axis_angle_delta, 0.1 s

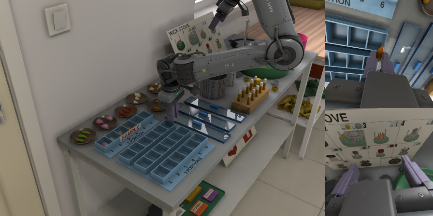R 349 -277 255, 48 -7 -87, 8 -99 12, 94. L 218 255 72, 1 -11 -99, 5 -99 11, 13. Base. Camera -356 1075 739, 51 -67 -53, -80 -60 0

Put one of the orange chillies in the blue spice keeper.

right position: 0.0 0.0 0.0; rotation: -0.81 -0.53 -0.23 0.1
left position: -5.7 4.2 -0.1; rotation: 0.98 0.11 0.17 3.0; gripper: 1.3
base: 0.0 0.0 0.0
